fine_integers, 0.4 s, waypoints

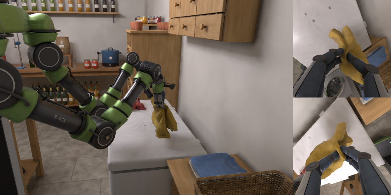R 600 252 1100, 19 15 -97, -48 -84 -23, 0, tips 0 -12 145, 12 2 147, -12 6 147. L 583 386 1102, 24 -9 -97, 78 -58 25, 2, tips 0 15 146, 12 -4 148, -12 -5 147. Base. Camera 376 -730 1484, 14 94 -32, 99 -14 1
59953,25237,110017,-28331,7703,-2183,0,0,-1250,14484,1151,229,14692,-1152,560,14715,58295,38617,110237,26149,13283,2608,187,0,1471,14613,1152,-373,14765,-1151,-480,14690,0,0,0

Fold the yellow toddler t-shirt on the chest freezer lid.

62427,22653,110142,-28235,7798,-2501,0,0,1561,12907,1152,-2098,13348,-1152,-1718,13463,60774,36074,110403,26128,13233,2929,0,0,-1651,12811,1152,2093,13306,-1151,1760,13400,9,-20,0
